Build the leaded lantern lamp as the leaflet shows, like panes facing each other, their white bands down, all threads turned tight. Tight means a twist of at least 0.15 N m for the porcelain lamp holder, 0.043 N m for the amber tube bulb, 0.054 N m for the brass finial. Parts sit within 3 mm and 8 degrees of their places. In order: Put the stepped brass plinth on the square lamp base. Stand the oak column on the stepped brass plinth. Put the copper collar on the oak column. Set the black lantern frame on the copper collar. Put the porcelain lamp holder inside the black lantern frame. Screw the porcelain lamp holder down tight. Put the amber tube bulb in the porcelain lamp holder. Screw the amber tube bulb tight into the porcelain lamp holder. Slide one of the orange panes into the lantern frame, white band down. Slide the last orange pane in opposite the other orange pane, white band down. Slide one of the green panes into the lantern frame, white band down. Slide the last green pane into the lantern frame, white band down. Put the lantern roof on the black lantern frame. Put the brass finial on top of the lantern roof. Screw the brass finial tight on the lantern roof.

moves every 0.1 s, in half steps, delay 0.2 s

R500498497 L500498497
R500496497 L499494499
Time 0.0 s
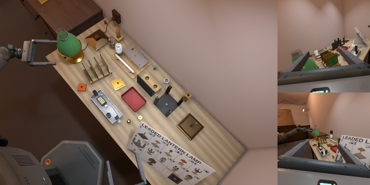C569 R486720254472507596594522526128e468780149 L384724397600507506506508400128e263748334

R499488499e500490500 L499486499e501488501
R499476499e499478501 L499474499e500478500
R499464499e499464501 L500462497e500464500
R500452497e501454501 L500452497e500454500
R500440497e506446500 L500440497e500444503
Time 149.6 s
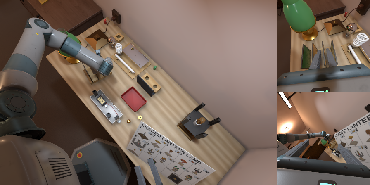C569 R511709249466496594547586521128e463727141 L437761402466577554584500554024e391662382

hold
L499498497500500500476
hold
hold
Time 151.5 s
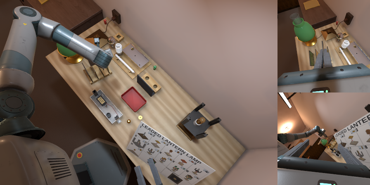C569 R511709249466496594547586521128e463727141 L445729398472577558590500543005e388649385

L623464421500536500500e609524502
L624466422500534500500e623504504
L623468421500534500500e631484502
L623470421500534500500e637464500
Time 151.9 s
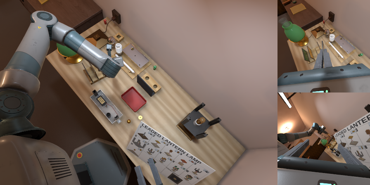C569 R511709249466496594547586521128e463727141 L465722386485577563597500523005e403655386

L624470419500536500500e640450495
L624470419500534500500e644436489
L622470418500534500500e645424480
L622470418498534499500e641414470
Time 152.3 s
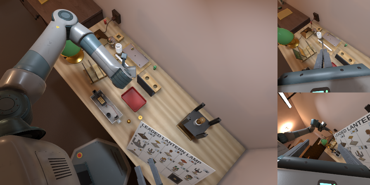C569 R511709249466496594547586521128e463727141 L486718373498576564600500503005e426651386

L621470420498534499500e633418461
L621470420498534499500e619442454
L621472420500534500500e602466453
L622472418500534500500e596478449
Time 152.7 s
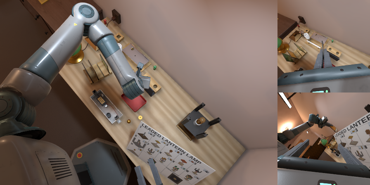C569 R511709248466495594547586521128e463727141 L507713359511577563598500483005e451638381

L622472418501534498500e586484450
L622472418499534497500e583478446
Re503502502 L622472418499536497500
L621472415498536499500
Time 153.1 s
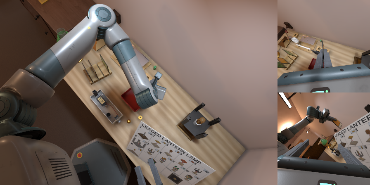C569 R511709248466496594547586521128e463726141 L528709346523577560593501464005e468633373

L623470416500536500500
L620472417500534500500
L620472417499534497500
L616472419499534497500
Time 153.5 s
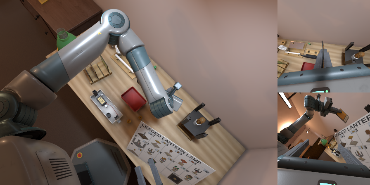C569 R512709248466495594547586521128e463727141 L549705332534577554584501446005e481629363

L600476430499530497500e545490450
L576480446499524497500e537486460
L545486467e520492475
L518492486
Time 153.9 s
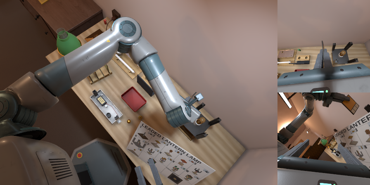C569 R512709248466495594547586521128e463727141 L569701319544577547572501431005e491627353

R497498501 L504494498500502500500
hold
L497498501
hold
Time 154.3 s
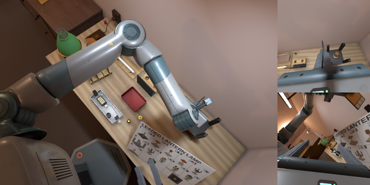C569 R512709248466495594547586521128e463727141 L576699314547577544568500426005e493626350

L507500500
L526504500
L542506498
L547506496
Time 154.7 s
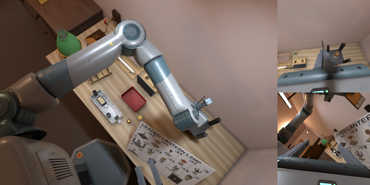C569 R512709248466495594547586521128e463727141 L576699314547577544568500426005e493626350

L538508496
L522512499
L510516499
L502518501
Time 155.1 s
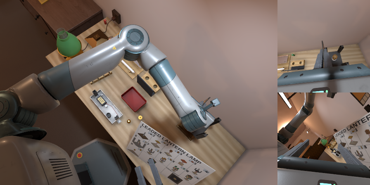C569 R512709248466495594547586521128e463727141 L583701314547577544568500427005e496628346

L499514502
hold
hold
hold
